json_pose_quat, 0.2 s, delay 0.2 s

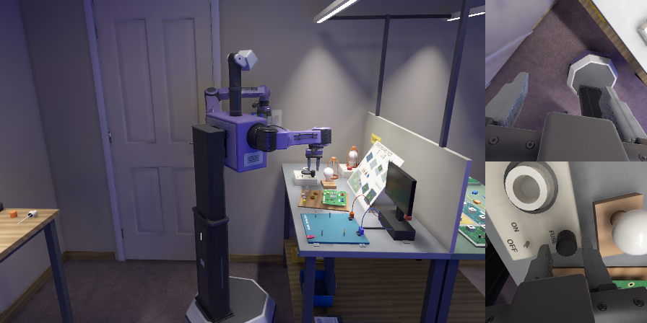R 563 -35 103, 0 0 -100, 81 -59 0, 40. L 471 351 324, 0 0 -100, 0 -100 0, 94. Base. Camera -793 -1435 731, 50 82 -29, 85 -53 -1
{"right": {"position": [0.563, -0.035, 0.103], "rotation": [0.002, 0.892, 0.451, 0.000], "gripper": 0.040}, "left": {"position": [0.471, 0.351, 0.324], "rotation": [0.000, -1.000, 0.000, 0.000], "gripper": 0.094}, "base": [0.000, 0.000, 0.000]}

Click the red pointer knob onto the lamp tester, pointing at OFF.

{"right": {"position": [0.552, -0.072, 0.196], "rotation": [0.002, 0.917, 0.400, 0.001]}, "left": {"position": [0.470, 0.351, 0.324]}}
